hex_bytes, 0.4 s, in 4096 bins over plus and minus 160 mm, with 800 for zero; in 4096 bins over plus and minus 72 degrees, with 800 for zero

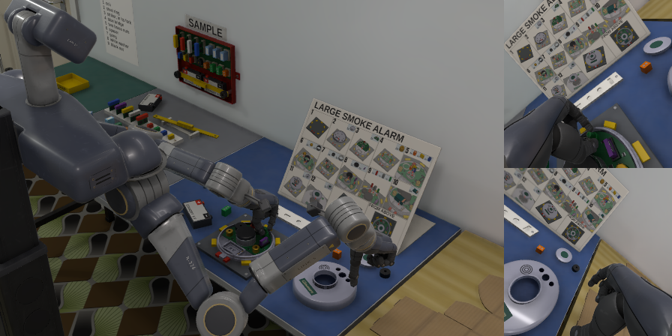R 242 958 1110, 0 100 0, 69 0 72, 48, tips 15 3 125, 15 90 126, 6 43 74, -10 40 66, -21 39 60. L 28 1027 1354, 4 100 5, -69 7 -72, 4, tips 15 -33 124, 16 -60 126, 7 -44 65, -10 -42 57, -22 -41 52. Base. Camera 1070, 0 53 85, 100 1 0

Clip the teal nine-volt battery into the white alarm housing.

8008008008008008007ED8008008008008008008008008008008008008008008007FA8017BF800800800F1580080080080080080080181A85480180F8337FA815836800800800
